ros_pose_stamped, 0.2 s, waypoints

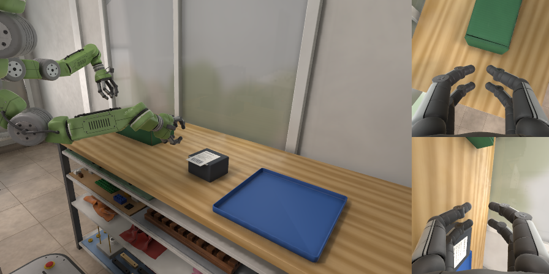R 545 -368 147, 87 15 -47, 47 8 88, 30, tips 19 -23 146, 18 23 147, -18 22 147, -18 -23 147. L 667 262 180, 11 -39 -91, -96 -27 0, 20, tips 19 18 147, 18 -18 147, -18 -17 146, -18 18 147. Base. Camera -179 -1052 508, 75 56 -36, 61 -79 3
right_pose: {position: {x: 0.5449, y: -0.3679, z: 0.1471}, orientation: {x: 0.551, y: 0.658, z: 0.392, w: 0.331}}
right_gripper: {position: 0.0301}
right_thumb: {thumb_x: 0.0185, thumb_y: -0.0231, thumb_z: 0.1464}
right_index: {index_x: 0.0184, index_y: 0.0230, index_z: 0.1466}
right_middle: {middle_x: -0.0184, middle_y: 0.0224, middle_z: 0.1465}
right_ring: {ring_x: -0.0184, ring_y: -0.0228, ring_z: 0.1466}
left_pose: {position: {x: 0.6667, y: 0.2624, z: 0.1804}, orientation: {x: 0.778, y: -0.592, z: 0.168, w: 0.125}}
left_gripper: {position: 0.0199}
left_thumb: {thumb_x: 0.0188, thumb_y: 0.0181, thumb_z: 0.1469}
left_index: {index_x: 0.0184, index_y: -0.0178, index_z: 0.1466}
left_middle: {middle_x: -0.0184, middle_y: -0.0175, middle_z: 0.1463}
left_ring: {ring_x: -0.0184, ring_y: 0.0179, ring_z: 0.1466}
base: {forward: 0.0000, left: 0.0000, turn_left: 0.000}

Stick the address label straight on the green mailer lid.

right_pose: {position: {x: 0.5449, y: -0.3675, z: 0.1473}, orientation: {x: 0.551, y: 0.658, z: 0.392, w: 0.331}}
right_gripper: {position: 0.0302}
right_thumb: {thumb_x: 0.0185, thumb_y: -0.0234, thumb_z: 0.1471}
right_index: {index_x: 0.0184, index_y: 0.0230, index_z: 0.1469}
right_middle: {middle_x: -0.0184, middle_y: 0.0225, middle_z: 0.1472}
right_ring: {ring_x: -0.0184, ring_y: -0.0231, ring_z: 0.1467}
left_pose: {position: {x: 0.6667, y: 0.2628, z: 0.1802}, orientation: {x: 0.778, y: -0.592, z: 0.168, w: 0.125}}
left_gripper: {position: 0.0200}
left_thumb: {thumb_x: 0.0188, thumb_y: 0.0183, thumb_z: 0.1469}
left_index: {index_x: 0.0184, index_y: -0.0181, index_z: 0.1467}
left_middle: {middle_x: -0.0184, middle_y: -0.0176, middle_z: 0.1467}
left_ring: {ring_x: -0.0184, ring_y: 0.0176, ring_z: 0.1467}
base: {forward: -0.0001, left: 0.0000, turn_left: -0.031}
